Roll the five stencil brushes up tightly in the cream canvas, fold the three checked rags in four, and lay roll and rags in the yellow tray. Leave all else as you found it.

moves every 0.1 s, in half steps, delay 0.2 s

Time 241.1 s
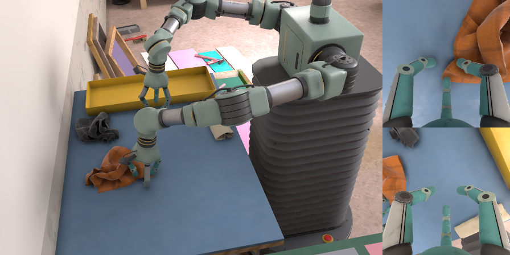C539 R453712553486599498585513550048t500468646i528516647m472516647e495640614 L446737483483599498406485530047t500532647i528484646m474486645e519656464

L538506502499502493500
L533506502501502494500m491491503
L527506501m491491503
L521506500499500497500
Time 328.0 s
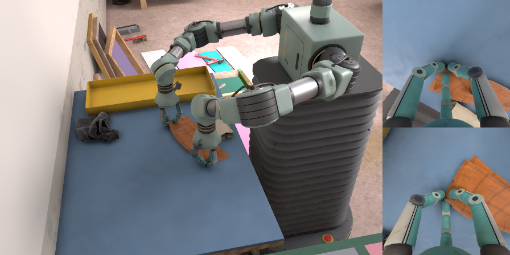C539 R463738560500600500551500414011t500489647i512507646m486507647e496675622 L500738498500600500400500499010t500512647i510495647m488492646e532643446

R512504502t500506499i496498500m506498499 L505504507t500494499i494503499m504502500
R512504502t500506499i496497500m507498499 L507504508t500493499i494503499m504503500
R511504501t500507499i496497500m507498499 L507502508t500498499i494503499m502502500
R508504502t500502499i496497500m503500499 Lt500494497i494503497m504503498
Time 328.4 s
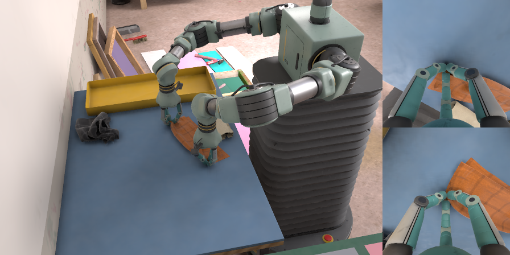C539 R465738560500600500551500414004t500493648i508505647m489505648e496675623 L500738499500600500400500499003t500508648i507497648m490494647e532643447

Ri495496499 Lt500488493i486507491m512507493
Rt500508496i494496496m509496495 Lt500482491i480510486m518511488
R504504502t500514493i488493491m517492491 L504502502t500481489i478512484m520512486
Rt500519490i482489486m523488486
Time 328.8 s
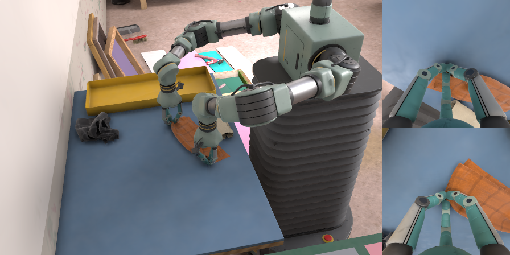C539 R465738560500600500551500414001t500494648i506504647m488505648e496675623 L501738500500600500400500499000t500507647i505498648m491494647e531643447

Rt500518489i481489486m524487485
Lm520512487
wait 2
R504498502 L503498499
R502494501 L501494498
R498486499 L498486499
R496480495 L495478497
R494474494 L493472496
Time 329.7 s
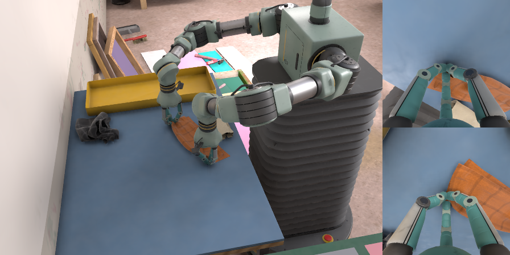C539 R465738560500600500551500414000t500495647i506504647m490506648e496675623 L501738500500600500400500499000t500507647i505497648m491494647e532643447

R494470494 L491472495t500482490
R493470496 L491470495
R491470495 L491470495
R493472496 L493472496
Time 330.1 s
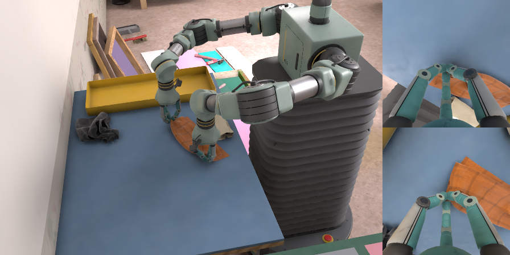C539 R464733559500600500551500414000t500495647i506504647m490506648e495672622 L499733499500600500400500499000t500506647i505497648m491494647e532641447

R495476497 L495478497
R496480498 L497482496
R496486498 L499486497
L500490500
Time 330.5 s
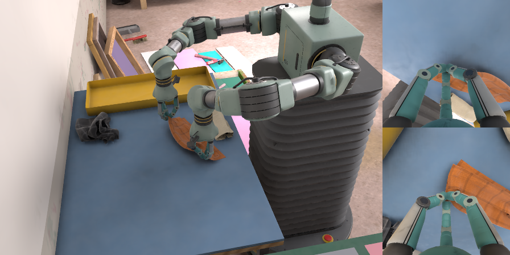C539 R462729558500600500551500414000t500495647i506504647m490506648e495669621 L497729498500600500400500499000t500506647i505497648m491494647e533638446

hold
hold
L502498501
hold
R504496502 L503496499
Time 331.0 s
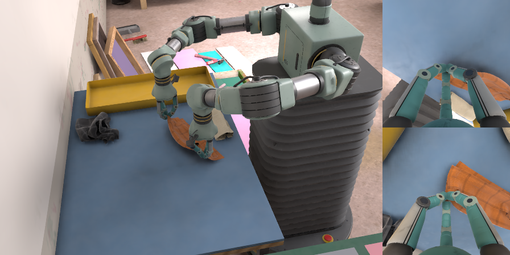C539 R462728558500600500551500414000t500495647i506504647m490506648e494668620 L497728498500600500400500499000t500506647i505497648m491494647e534637446

R503488499 L503488499
R501476498 L504478500
R501462494500498500500 L505464498
R501452494 L506452497500498500500
R502442492 L505442496
R503436490500496500500 L507436495500496500500
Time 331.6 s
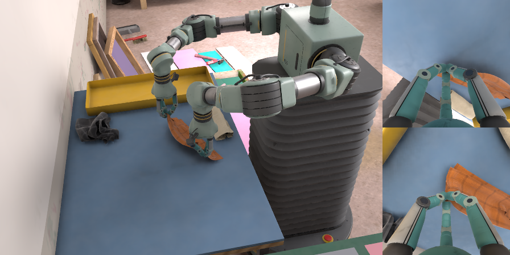C539 R462725557500600500551500414000t500495647i506504647m490506648e494666620 L497725497500600500400500499000t500506647i505497648m491494647e535635446

R505432487 L511434492500496500500
R506434481499494502500 L518436487500494500500
R514442471500492500500 L530442482500492500500
R521450461500490500500 L539450478500490500500
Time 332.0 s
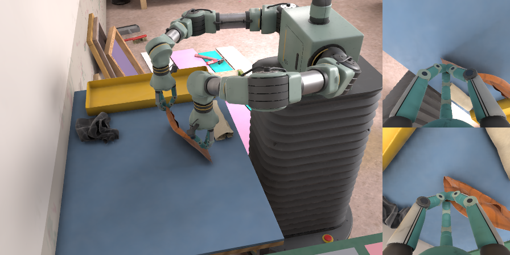C539 R462714555500600500553500415000t500495647i506504647m490506648e494659618 L498714496500600500400500497000t500506647i505497648m491494647e539629444

R527456455500488500500 L548456474500488500500e544472474
R528460454500488500500 L549460472500488500500e544478474
R529460452500486500500 L551462473498488499500e548478471
R529464452500486500500 L552464472498486499500
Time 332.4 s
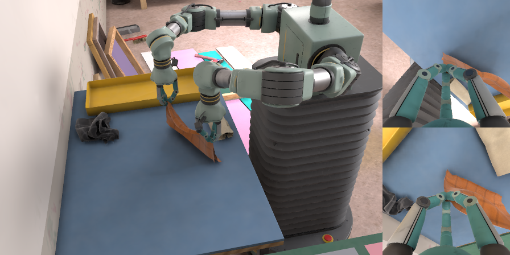C539 R464705549500600500557500418000t500495647i506504647m490506648e494653613 L504705492500600500400500491000t500506647i505497648m491494647e546624440

R529464452498486499500 L552464472498486499500
R528464454497488501500 L551464473500488500500
R525466459499490502500 L547466478501490498500
R521470466500490500500 L540472481501490498500
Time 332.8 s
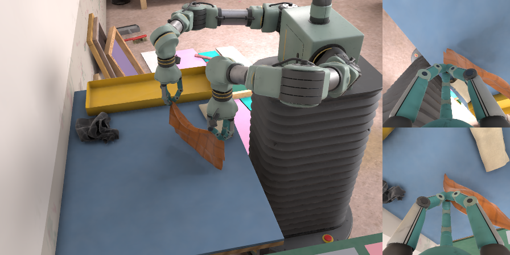C539 R469699540500600500564500423000t500495647i506504647m490506648e494648605 L513699487500600500401500483000t500506647i505497648m491494647e556621434

R517478473500492500500 L530478487
R514484483 L521484491498494499500
R509490491 L512488495
hold
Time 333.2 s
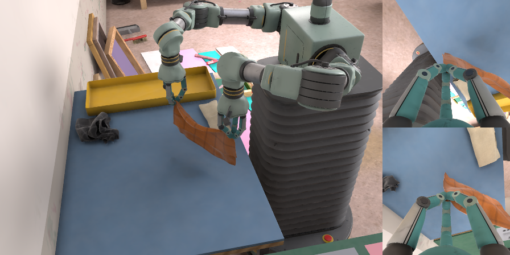C539 R473694533500600500569500427000t500495647i506504647m490506648e495644599 L520694482500600501403500477000t500506647i505497648m491494647e564620429

L504496502
hold
hold
hold
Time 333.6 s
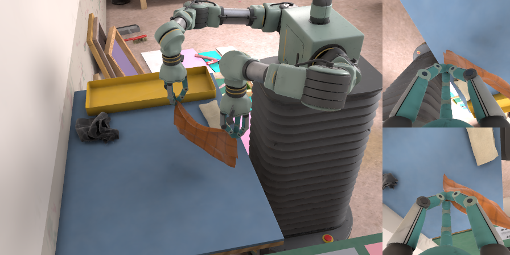C539 R474693531500600500569500428000t500495647i506504647m490506648e495643598 L522693482500600500403500476000t500506647i505497648m491494647e565619429

hold
hold
hold
hold
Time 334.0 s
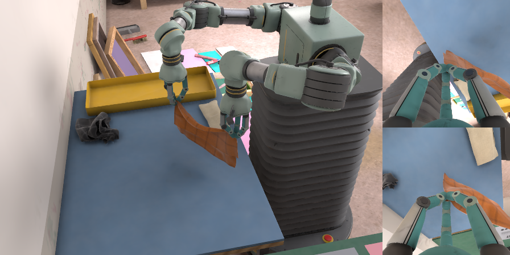C539 R474693531500600500569500428000t500495647i506504647m490506648e495643598 L522693482500600500403500476000t500506647i505497648m491494647e565619429

R501498510 L501498507500502500500
R504500518500502500500 L498500512502504501500
R505502528500504500500 L494502519501506503500
R509504534500508500500 L493504526499508502500
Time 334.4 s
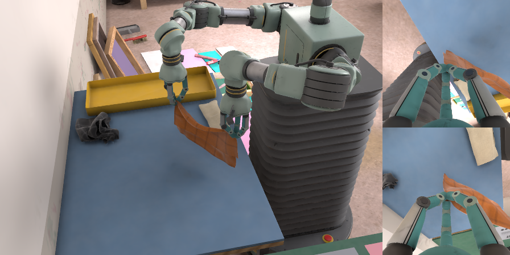C539 R474693531500600500569500428000t500495647i506504647m490506648e495643598 L522693482500600500403500476000t500506647i505497648m491494647e565619429

R509506542500510500500 L491506529500510500500
R511508547500510500500 L489506533500510500500
R510508549500510500500 L488506534500510500500
R510508549500510500500 L488508534500510500500
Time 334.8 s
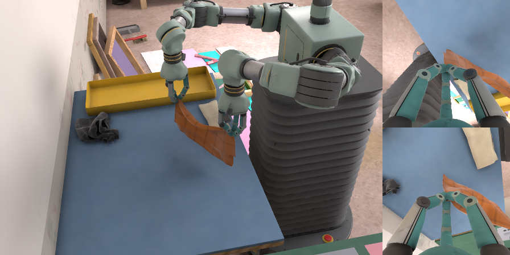C539 R475694537500600500566500425000t500495647i506504647m490506648e495645604 L520694485500600500402500480000t500506647i505497648m491494647e562619431

R509506550500512500500 L488508534500512500500
R511506551501512498500 L489508533500512500500
R512506550501510498500 L488506534500512500500
R512508550500510500500 L488506534502510501500
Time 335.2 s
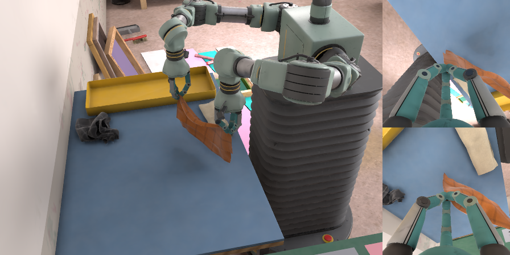C539 R476696544500600500562500421000t500495647i506504647m490506648e494647613 L518696490500600500401500486000t500506647i505497648m491494647e556619435

R512508550500510500500 L490506535502510501500
R510508549500512500500e505520546 L491508534501510503500
R510508549500512500500e505522544 L489508533499512502500e468496530
R510508549500512500500 L489508533500512500500
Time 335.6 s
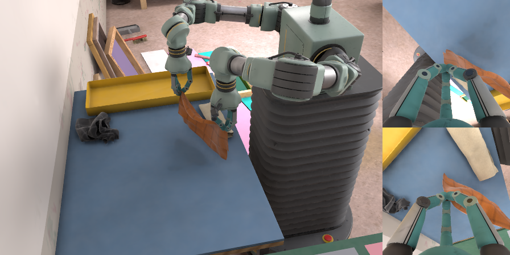C539 R478698554500600500556500417000t500495647i506504647m490506648e495648621 L515698497500600501400500494000t500506647i505497648m491494647e550619439

R508508548500510500500 L487508532500512500500
R507516545501510498500 L488514530500510500500
R502526533 L486524522500508500500
R497534519500504500500 L484534512
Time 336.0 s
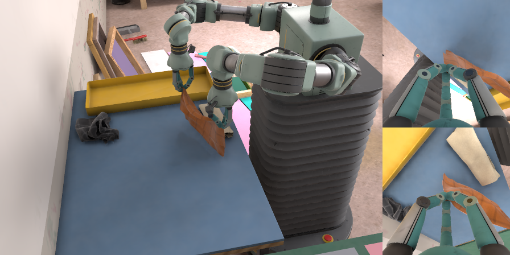C539 R479699562500600500550500413000t500495647i506504647m490506648e496652630 L513699503500600501400500501000t500506647i505497648m491494647e545618444

R489538503 L482540499
R483540493500502500500 L482540492
R477536487 L478536486
R472532485 L474532486
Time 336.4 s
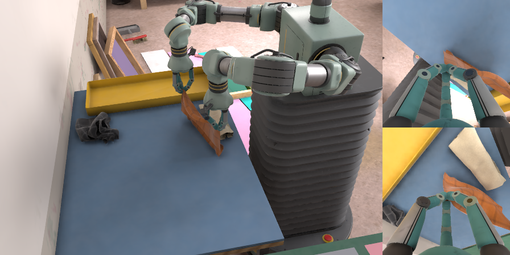C539 R479704567500600500547500412000t500495647i506504647m490506648e496656634 L510704506500600500400500505000t500506647i505497648m491494647e540622446

R470528484 L470528484
R468528483499500502500 L468528483499500502500
R468530483 L468528483
R467528484 L468530483
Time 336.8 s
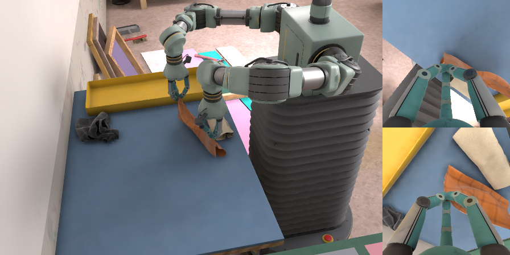C539 R473712564501600500546500411000t500495647i506504647m490506648e496659630 L505712503500600501400500505000t500506647i505497648m491494647e538626446

R470528484 L470530484
R472530485 L472530485
R472532485 L472532485
R472532485 L472532485
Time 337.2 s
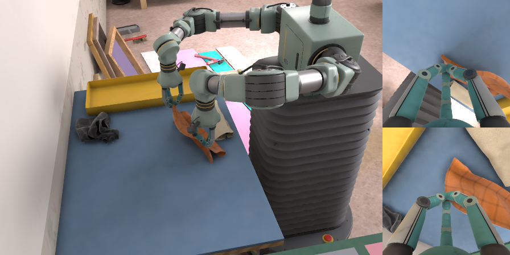C539 R468717561500600500546500411000t500495647i506504647m490506648e495662626 L499717500500600500400500505000t500506647i505497648m491494647e536630446

R471532486 L472532485
R472532485 L471532486
R473532487 L471532486
R474532486 L471532486
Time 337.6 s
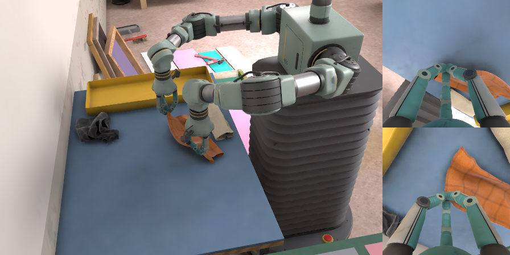C539 R462724558500600500546500411000t500495647i506504647m490506648e494666621 L493724497500600500400500505000t500506647i505497648m491494647e534635447

R473534487 L474532486
R474534486 L475534487
R479530488 L479532488
R482526490 L482526490
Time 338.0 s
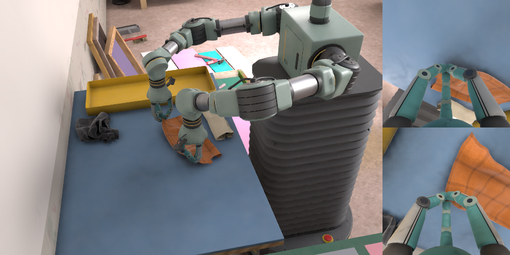C539 R456730555500600500546500411000t500495647i506504647m490506648e494669615 L488730494500600500400500505000t500506647i505497648m491494647e532640448

R487520495 L486518492
R491514495 L491512495
R496506498 L496506498
L500502500
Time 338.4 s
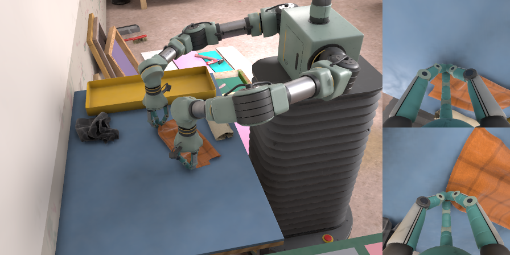C539 R452736553500600500546500411000t500495647i506504647m490506648e494672610 L484735492500600500400500505000t500506647i505497648m491494647e530644449

hold
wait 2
R500496500 L498496499500502500500
R498496499500502500500 L494496499
R495496497 L487498495500504500500
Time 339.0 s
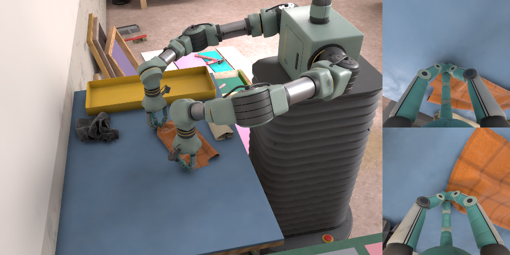C539 R451737553500600500546500411000t500495647i506504647m490506648e495672609 L483737491499600500400499505000t500506647i505497648m491494647e530645449

R493498496500504500500 L483498493
R489498494500504500500 L481498489500504500500
R488498493500506500500 L478496490500504500500
R488496493500506500500 L476498489500506500500
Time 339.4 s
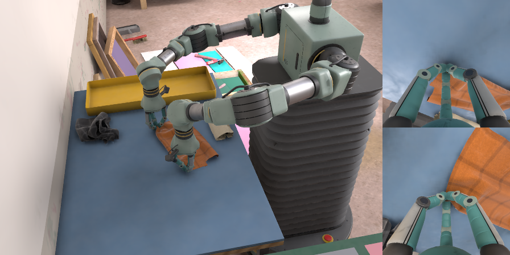C539 R450737552500600500545500411000t500495647i506504647m490506648e495672607 L481737490500600500400500507000t500506647i505497648m491494647e529645450

R488496493499506502500 L474498488499506502500
R488496493499506502500 L475498487499506502500
R487498495 L477496487
R489498494500504500500 L478496490500504500500
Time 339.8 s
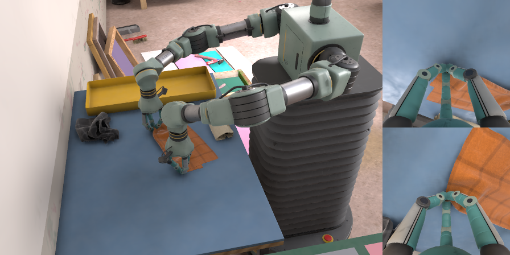C539 R448737551500600500542500409000t500495647i506504647m490506648e495672604 L476737488500600500400500510000t500506647i505497648m491494647e528646451

R493498496500504500500 L482496492500504500500
R494496499 L485498494500504500500
L491498495
R500496500
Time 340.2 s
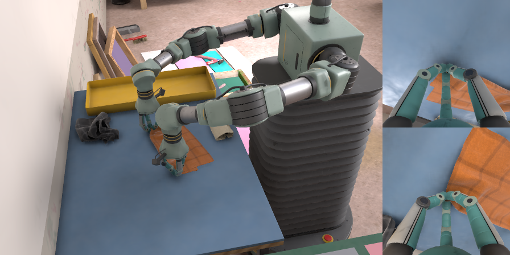C539 R445737549500600500539500408000t500495647i506504647m490506648e495672600 L472737486500600500401500512000t500506647i505497648m491494647e527647452

L500496500
hold
hold
R501498503t500517490m522487485 L500498500t500483490i479512485
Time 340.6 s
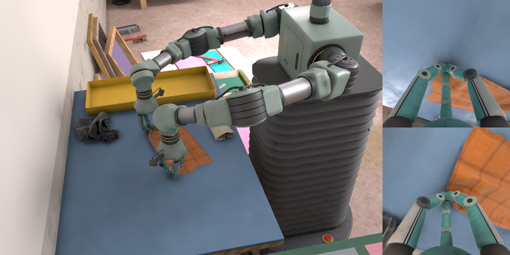C539 R444737549500600500539500408000t500495647i506504647m490506648e495671598 L470737485500600501401500513000t500506647i505497648m491494647e527648453

R498498504t500507494i491494492m513492490 L499498497t500493494i489506491m511507492
R495498504t500487499i509504498m496502497 L497498496t500512498i508495497m494497498
R494496503t500474500i521512500m483509499 L497496494t500524499i522487499m482490500
R494496503t500475500i523514501m480512500 L497496494t500523500i524485501m479488501
R496496503t500483500i516510502m485509501 L498496495t500516501m485491502
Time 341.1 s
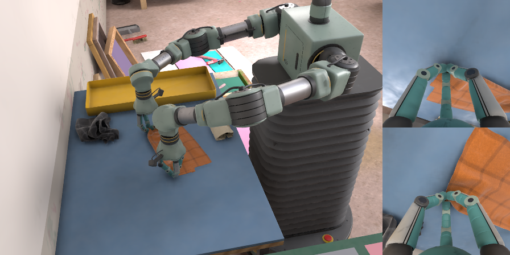C539 R443737549500600500539500408002t500493646i507504645m490506646e495671598 L470737485500600500401500513001t500509646i505498645m490494645e526648453

R496498503t500494500i507504501 L498498495i508495500m494496500
R496498503 L497498496t500502500i502499500
R495496504 L497498496
R495496504 L497496496
